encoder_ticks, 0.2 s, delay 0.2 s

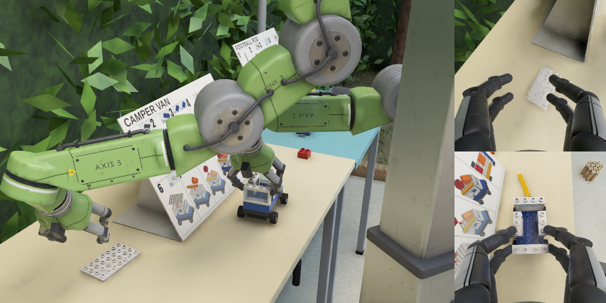R joints -66 -1 36 54 104 126 -26, 351 92 99, 38 -40 -83, -72 -70 1, 44, tips 18 -30 147, 18 30 147, -18 36 147, -18 -37 147. L joints 75 -15 56 41 75 -113 21, 322 500 95, 56 -31 -77, -48 -88 1, 60, tips 18 38 147, 18 -38 147, -18 -38 147, -18 38 147. Torso joints 830. Base. Camera -550 600 629, 83 -39 -40, -42 -91 0
1299,2032,2458,2668,3231,3484,1752,44,18,-30,147,18,30,147,-18,36,147,-18,-37,147,2902,1878,2684,2512,2902,766,2292,60,18,38,147,18,-38,147,-18,-38,147,-18,38,147,830,0,0,2048

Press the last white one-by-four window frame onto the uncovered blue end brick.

1290,2040,2454,2657,3219,3489,1757,44,18,-30,147,18,30,147,-18,-6,132,-18,6,132,2902,1878,2684,2512,2902,766,2292,60,18,38,147,18,-39,147,-18,-37,147,-18,37,147,830,0,0,2048
